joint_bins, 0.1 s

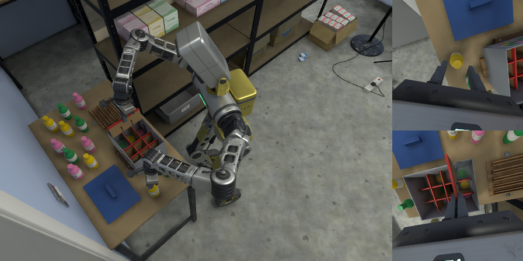R joints 117 31 -102 97 -75 82 -135, 474 -95 230, 19 6 -98, 32 -95 0, 3. L joints 125 49 -124 110 -79 68 -136, 458 216 160, 20 -4 -98, -19 -98 0, 48. Torso joints 415. Base. Camera 423 713 1295, -19 -49 -85, -92 38 -2

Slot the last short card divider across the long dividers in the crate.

124 129 126 132 123 123 131 0 128 128 128 128 128 128 128 112 128 128 128 128
